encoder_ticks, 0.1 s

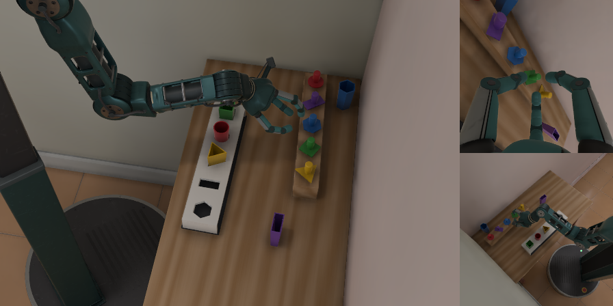R joints 32 7 99 32 -76 52, 528 -230 939, 61 -48 -63, -30 -87 38, 38, tips 0 -27 153, 23 14 153, -24 14 153. Torso joints 772. Base. Camera -133 -988 2247, 30 47 -83, 85 -53 0
2413,2130,3174,2409,1178,2636,38,0,-27,153,23,14,153,-24,14,153,772,0,0,2048

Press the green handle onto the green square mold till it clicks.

2455,2208,3061,2435,1169,2578,38,0,-27,153,24,13,153,-23,14,152,772,0,0,2048
